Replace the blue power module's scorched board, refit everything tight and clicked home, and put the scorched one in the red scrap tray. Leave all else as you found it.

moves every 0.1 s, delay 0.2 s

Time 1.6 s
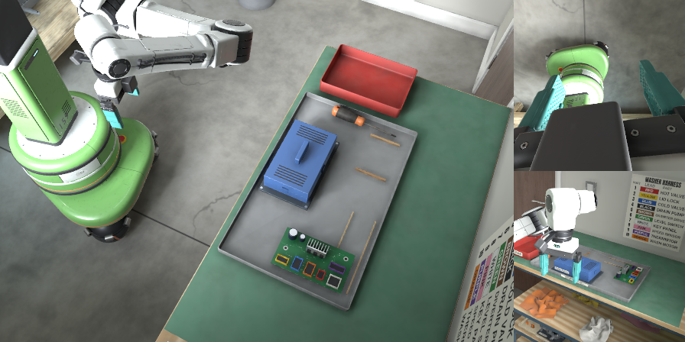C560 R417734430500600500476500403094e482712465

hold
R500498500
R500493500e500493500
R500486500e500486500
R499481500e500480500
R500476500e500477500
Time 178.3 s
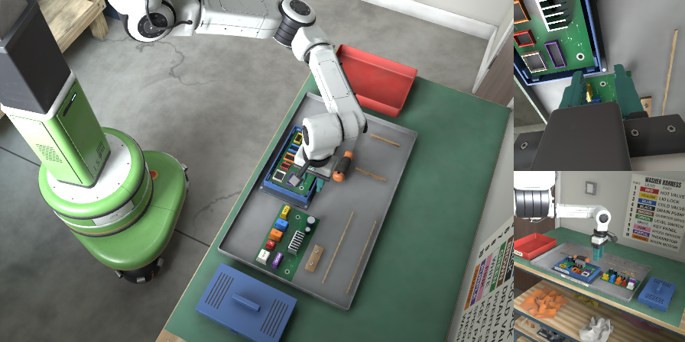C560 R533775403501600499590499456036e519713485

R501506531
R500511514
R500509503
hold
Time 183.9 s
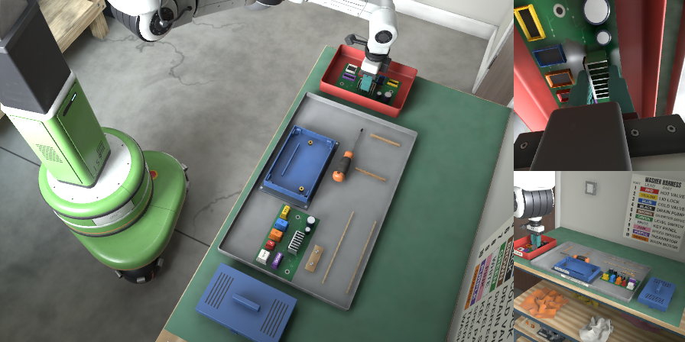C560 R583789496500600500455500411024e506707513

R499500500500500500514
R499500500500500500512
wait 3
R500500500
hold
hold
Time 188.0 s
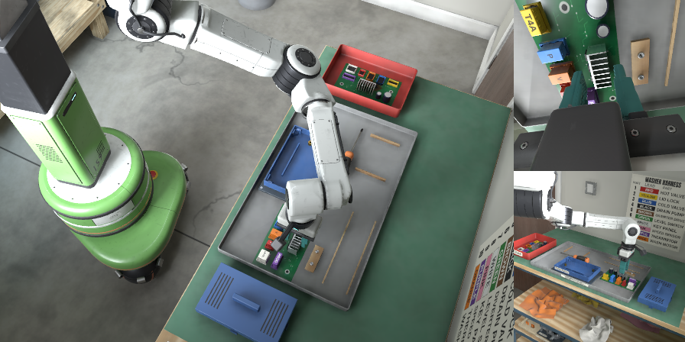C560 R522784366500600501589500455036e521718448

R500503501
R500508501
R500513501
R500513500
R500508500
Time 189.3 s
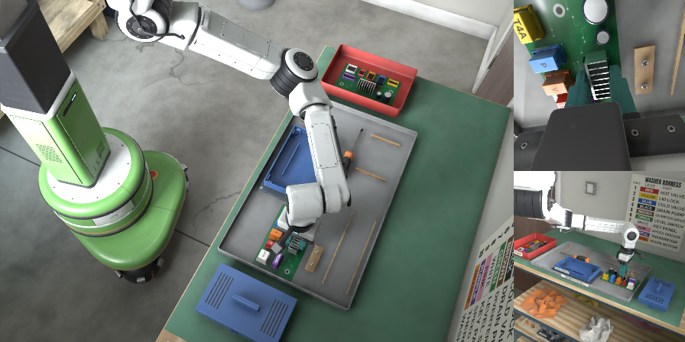C560 R523790366500600501589500455024e520721448

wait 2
R500482500e505490502
R500466501e508483504
R501465506e508484508
R502476513e505491514
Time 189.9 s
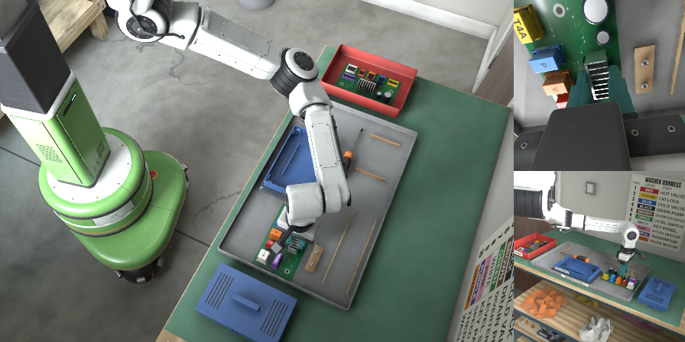C560 R522788366501600501589500455024e520720448

R505486528e503496529
R508493543e501498543
R510498552e498500551
R510499552e495500551
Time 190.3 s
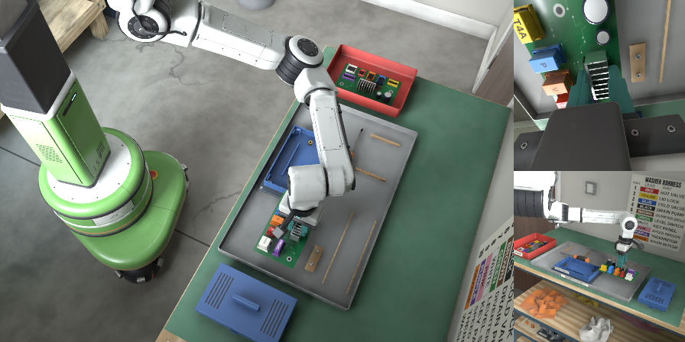C560 R524777372501600500589499455024e523715454

R510499552e492499550
R511498553e489497550
R510499553500500501500e486497549
R510499552e484496547
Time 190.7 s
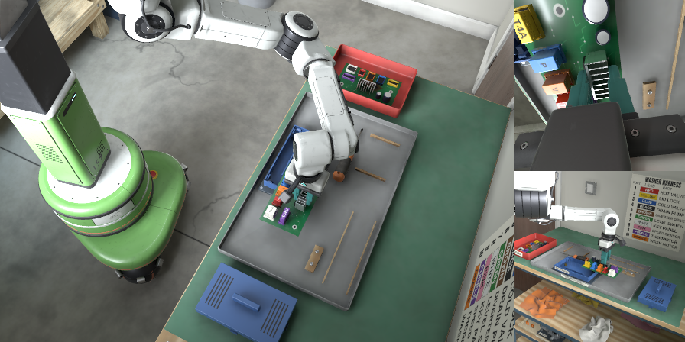C560 R528776394501600500589499455024e521715476

R509500549e483495543
R509501544e484495536
R505507529
R502510513
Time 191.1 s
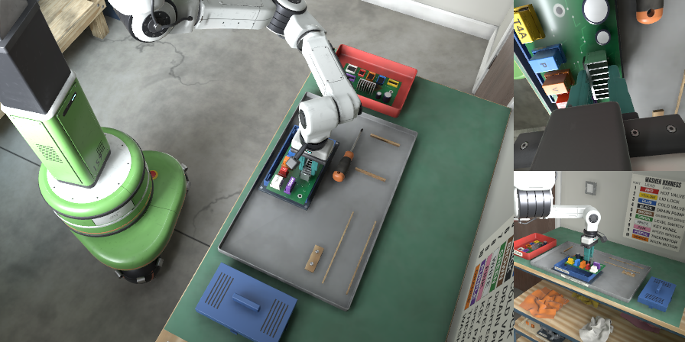C560 R532776415500600500589500455024e514714496

R500507503
hold
hold
R500499499
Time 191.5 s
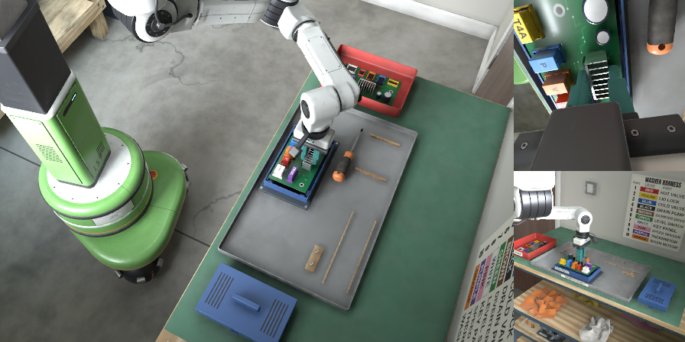C560 R534780423500600500589500455024e510715502

hold
R500500500
hold
R500502500
R500506500
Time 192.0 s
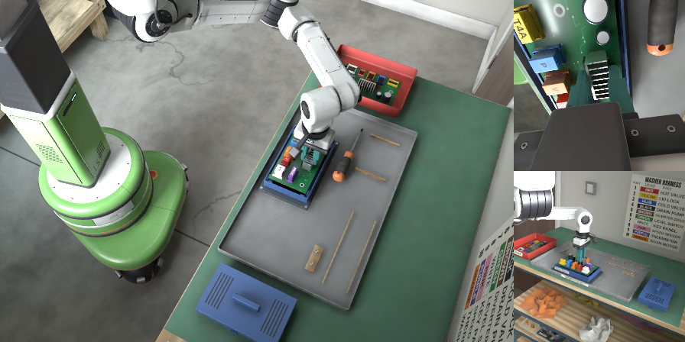C560 R534780423500600500589500455024e510715502

R500508500
R500508500
R500506500
hold
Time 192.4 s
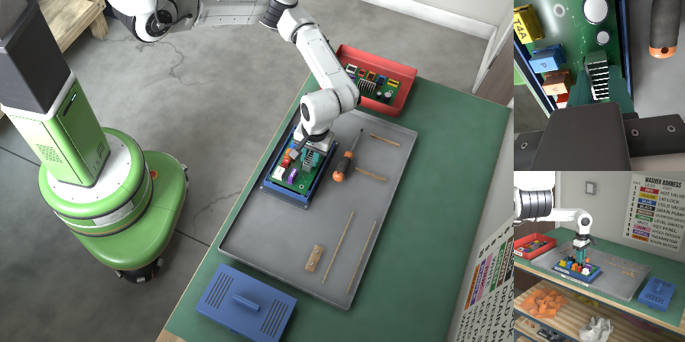C560 R534783423500600500589500455024e510716502

hold
R500501500500500500514
R500501500500500500512
hold
hold
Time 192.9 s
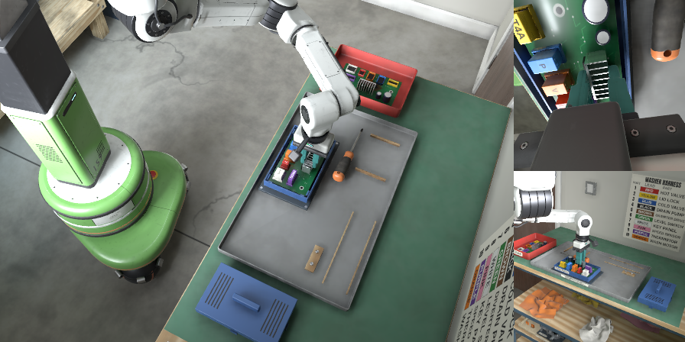C560 R534784423500600500589500455024e510717502

hold
hold
R499497500
R499487498
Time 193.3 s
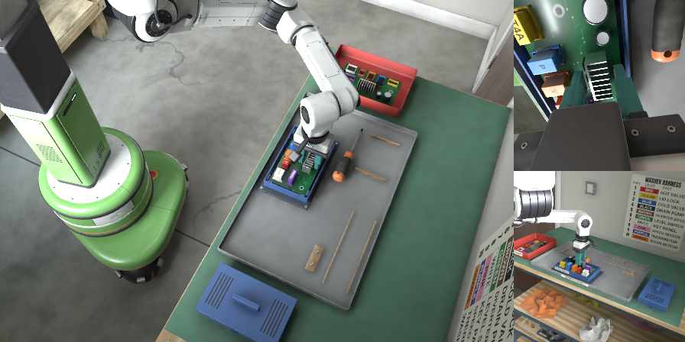C560 R534785423500600500589500455036e510717502

R500478492e508488496
R501480476e516489480
R502490459500500500480e520497463
R501497447e521502452
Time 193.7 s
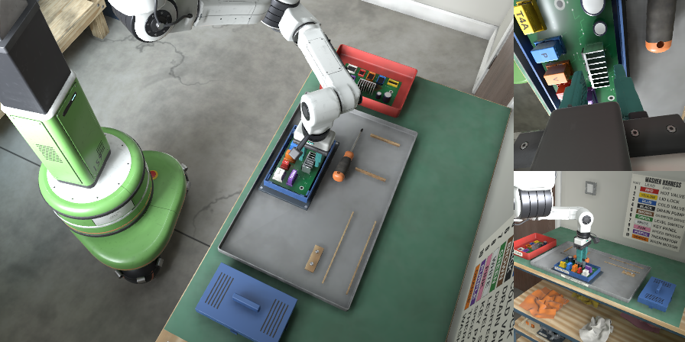C560 R534779421500600500589500455036e511715501

R501499444e519501448
R501499443e516500446
R502500443e512500446
R502500443e509499446
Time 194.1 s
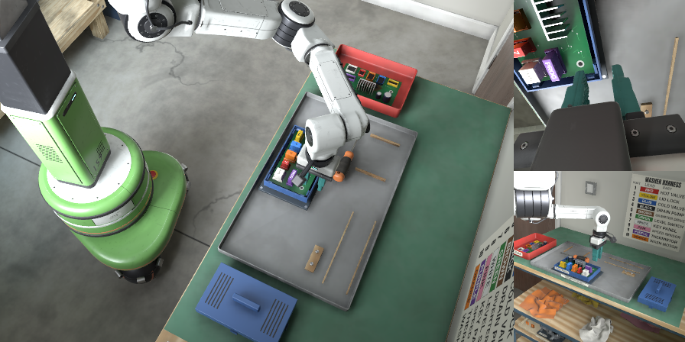C560 R535777399500600501589501455027e519714483

R502499443e506497446
R502500444e503496445
R502501447e499496448
R501507461e496499461
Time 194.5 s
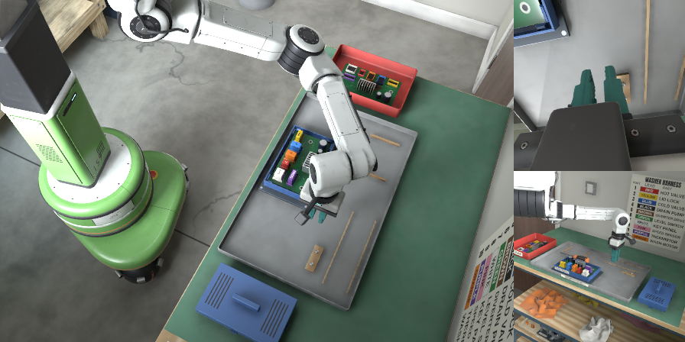C560 R535777375500600501590501455016e524713459

R501513477
R501522491
R501526497
R500518500499500500500
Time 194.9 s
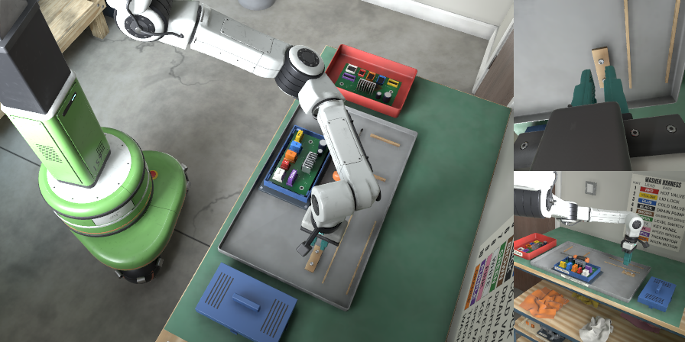C560 R536781361500600501590501455016e522713442

R500507500
hold
hold
hold
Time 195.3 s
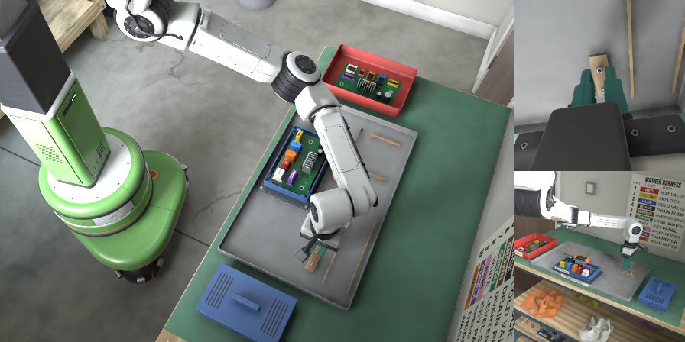C560 R536788360500600500590500455016e521717441

R500503501
R500508501
R500512500
R500513500
R500509500
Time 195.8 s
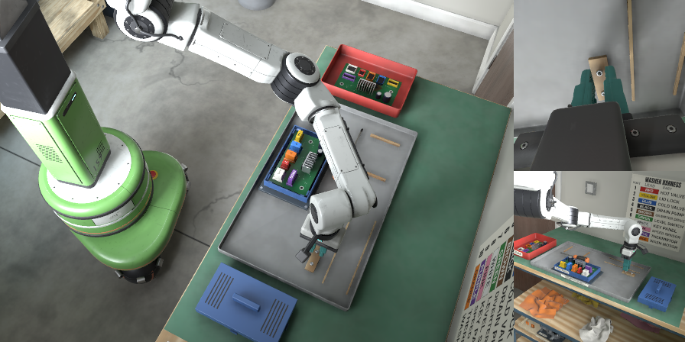C560 R536790360500600500590500455016e520718441

hold
R500500500
R500500500500500500484
hold
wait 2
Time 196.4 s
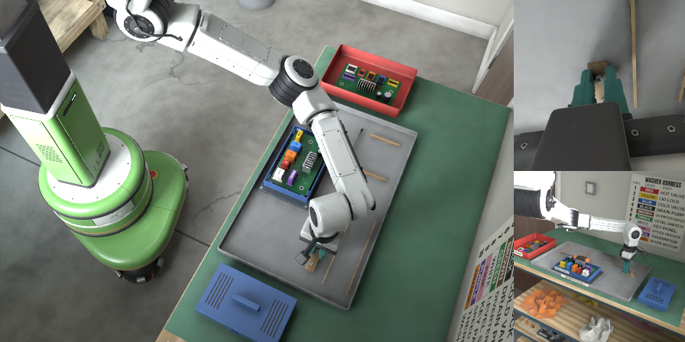C560 R536793360500600500590500455016e519719440

hold
hold
hold
hold
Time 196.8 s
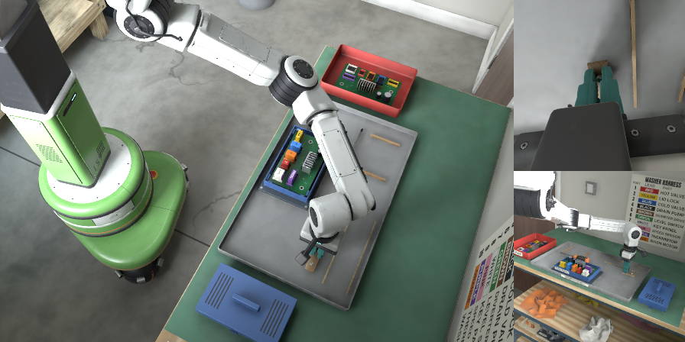C560 R536793360500600500590500455008e519719440

R500481500e506489503
R500463501e510481505
R500457503e510480508
R499465507e508485510
R499477519e506492520
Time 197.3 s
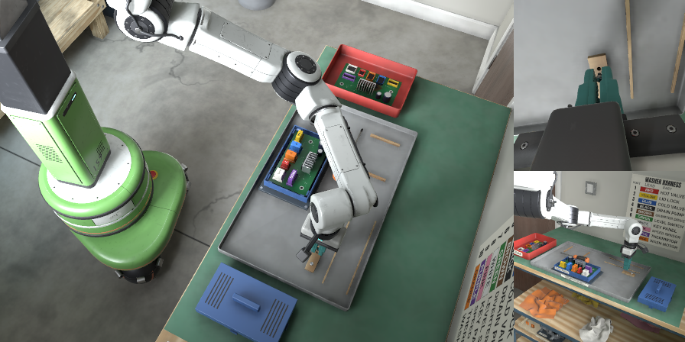C560 R536785360500600500590500455008e521715441

R500488533e504498533
R500496545e502502545
R500499552e499504551
R500500555e495505554
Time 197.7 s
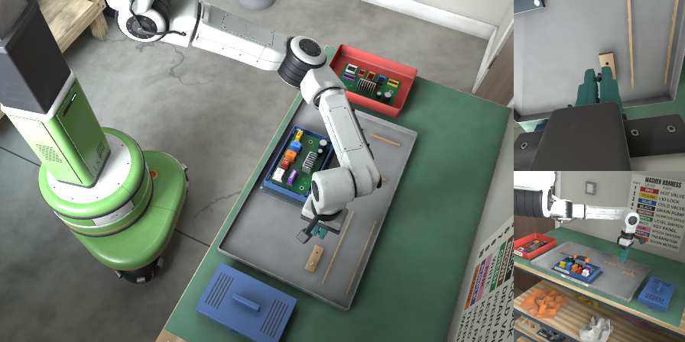C560 R536775368500600500589500455008e524712450

R500500556e492503553
R499500556e489501553
R499500556e486500552
R500500556e483499551
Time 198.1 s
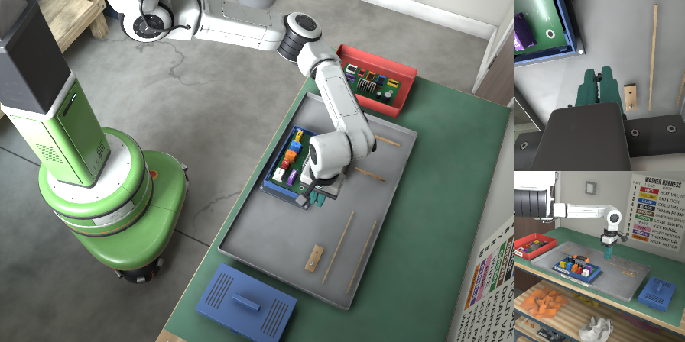C560 R536775391500600500590500455008e522713472

R500500556e481497550
R500499555
R500500555
R500500555e472495545
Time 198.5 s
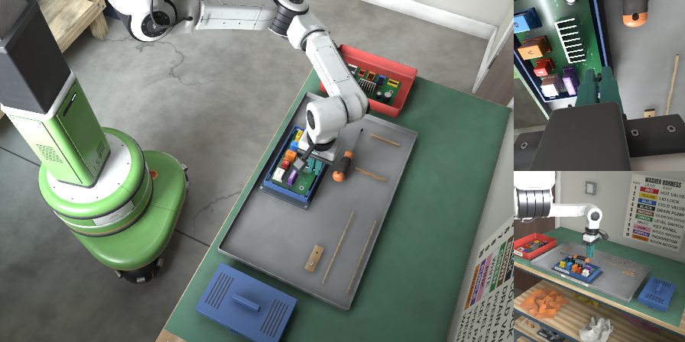C560 R536775414500600499590500455008e515713495

R500502553e472493541
R500507539
R499513522
R500521509
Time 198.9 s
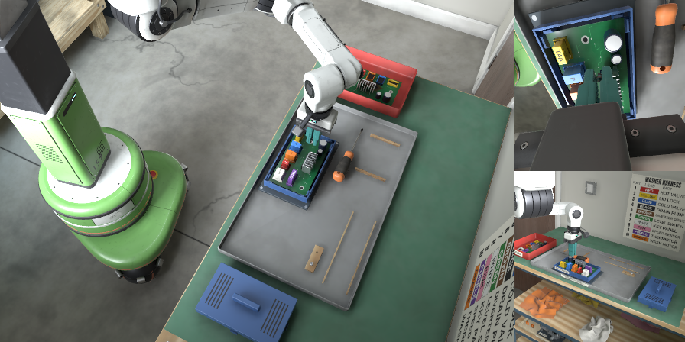C560 R536775437500600500589500455008e504711514

R500524503
R500517500
hold
hold
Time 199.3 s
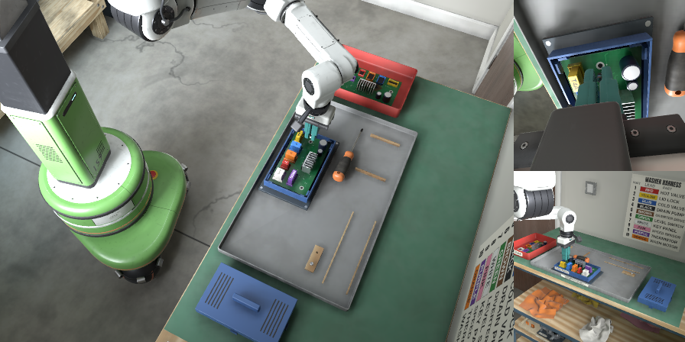C560 R536783443499600500589500455008e499715517

hold
R499501500
R499502500500499500500
R499507500
R500511500
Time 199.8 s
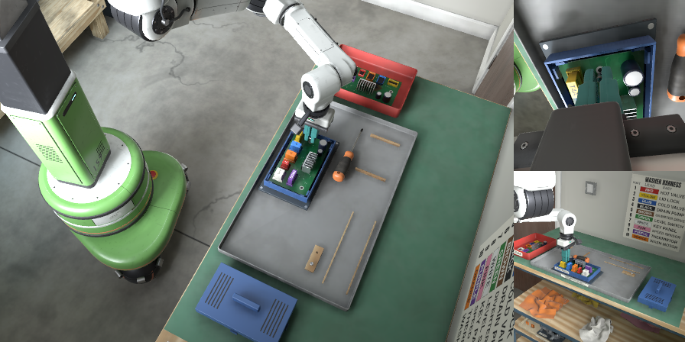C560 R536785443500600500590500456008e499716516

R500509500
hold
hold
R500499500
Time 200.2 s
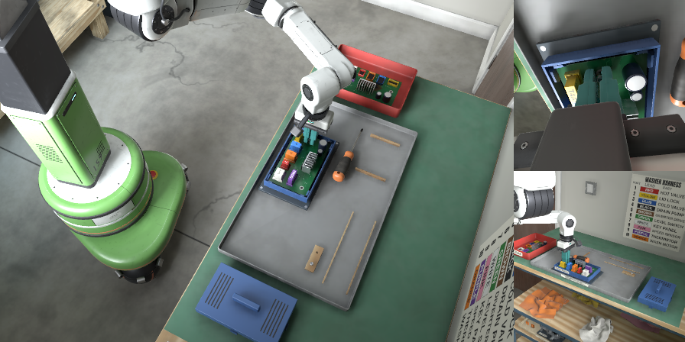C560 R536787443500600500590500456008e498717516

R501495501e503494501
R501494501
hold
hold
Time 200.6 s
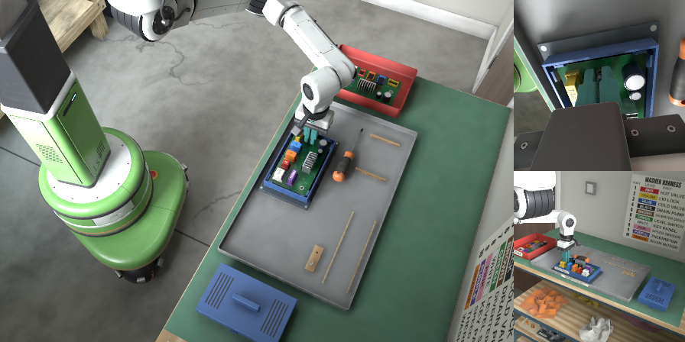C560 R536786444500600500590500456008e498716516

hold
R500501500
R500502500
R499505500
R499507500
R500505500
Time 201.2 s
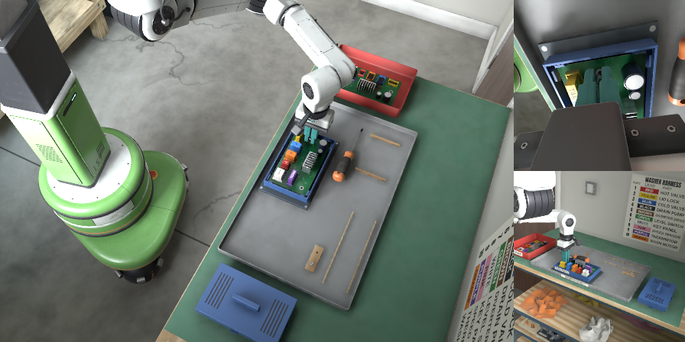C560 R536786444500600500590500456008e499716516

hold
hold
R500499499
R500495498
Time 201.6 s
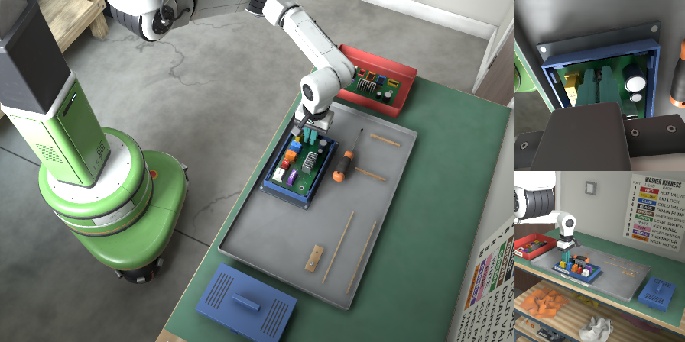C560 R536787444500600500590500456008e498716516

R499494498
hold
hold
hold
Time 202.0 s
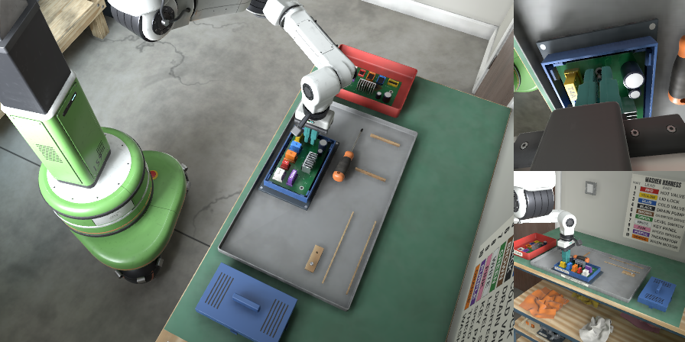C560 R536786443500600500590500456008e499716516

R500501500
R500502500
R500505500
R500507500
hold
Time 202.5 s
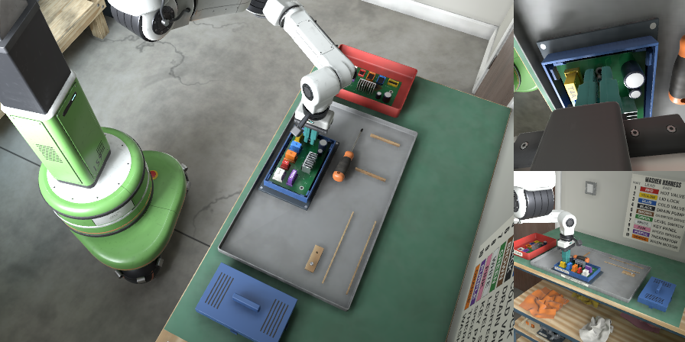C560 R536787443500600500590500456008e499716516

hold
R501499502
R501495503
R501494502
hold
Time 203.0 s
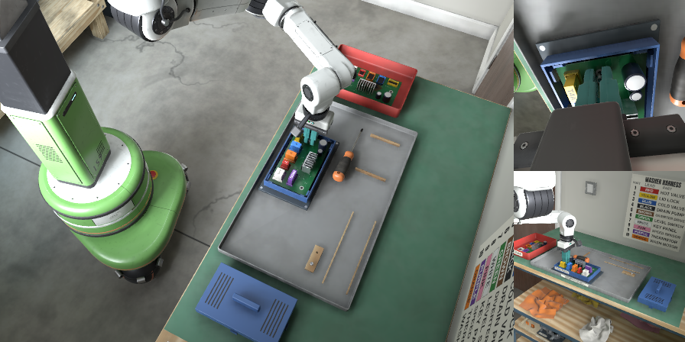C560 R536787443500600500590500456008e498717516

hold
hold
R500501501
R500502501
R500505500
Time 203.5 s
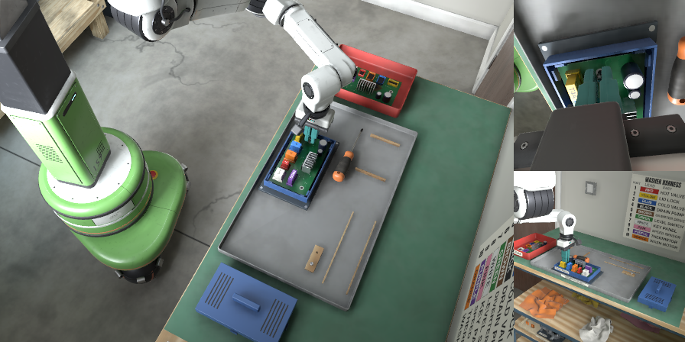C560 R536786444500600500590500456008e498716516

R500507500
R500505500
hold
hold
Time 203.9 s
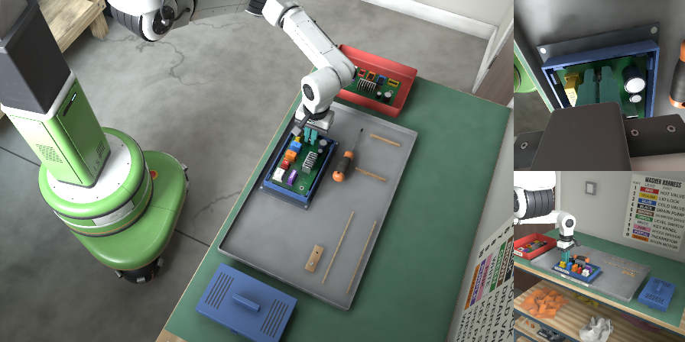C560 R536787444500600500590500456008e498717516

R499497499
R499493498
R499493498e503494500
hold
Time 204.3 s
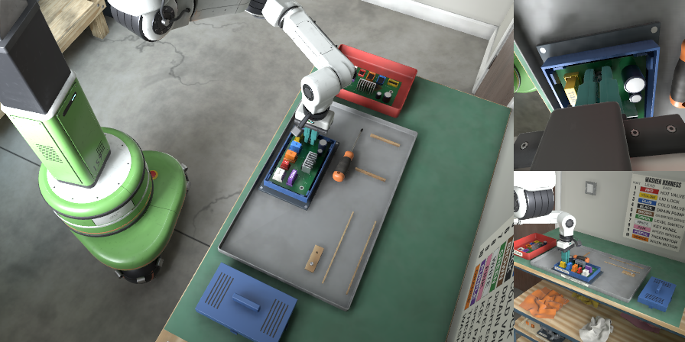C560 R536787443500600500590500456008e498717516

hold
hold
R500501500
R500502500
R500505500
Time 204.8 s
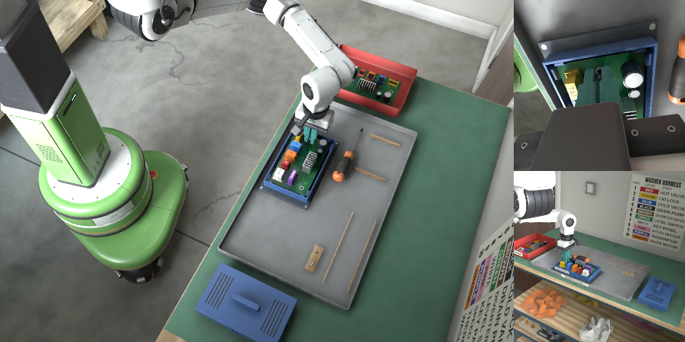C560 R536786443500600500590500456008e499716516

R500507500
hold
hold
R501497500
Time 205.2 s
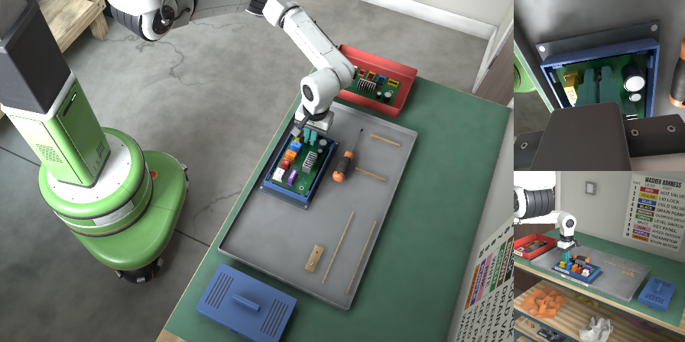C560 R536788443500600500590500456008e498717516

R501493501
hold
R500497501
hold
